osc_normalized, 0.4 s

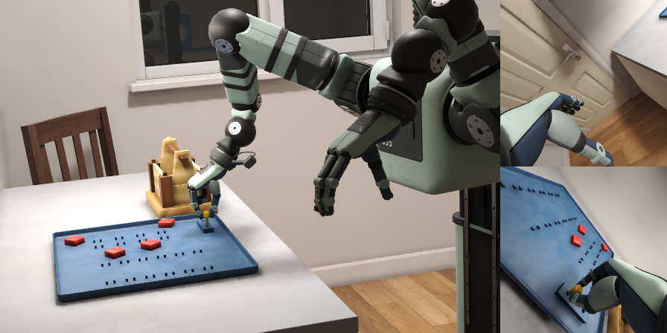R 353 -446 45, 0 0 -100, 99 -17 0, 4, tips 13 26 104, 13 48 105, 6 37 56, -8 34 50. L 437 352 266, 0 0 -100, -100 0 0, 81, tips 13 10 103, 18 -89 104, 3 -89 105, -11 -90 102. Base. Camera 974 1257 554, -39 -90 -22, -91 41 -7

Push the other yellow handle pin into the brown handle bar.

[0.051, -0.173, 0.403, 0.000, 0.000, 0.000, 1.00, 0.000, 0.000, 0.000, 0.000, 0.000, 0.000, 0.000, 0.001, -0.007, 0.000, 0.009, -0.012, 0.000, 0.003, -0.001, 0.000, 0.000, 0.000, -1.00, 0.000, 0.000, 0.000, 0.000, 0.000, 0.000, 0.000, 0.000, 0.000, 0.000, 0.000, 0.000, 0.000, 0.000, 0.000]
